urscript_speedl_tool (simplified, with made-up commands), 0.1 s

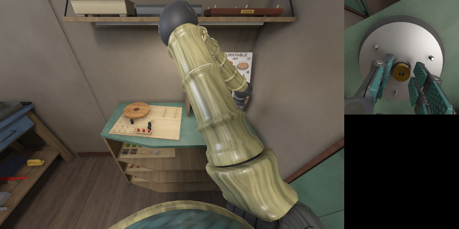R 380 528 579, -1 100 0, -76 0 65, 38. Camera 614, 0 63 78, 100 0 0

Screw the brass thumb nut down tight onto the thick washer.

speedl(in_tool([0.001, 0.008, -0.002, 0.04, 0.05, -1.87]), a=5)
rq_move(169)
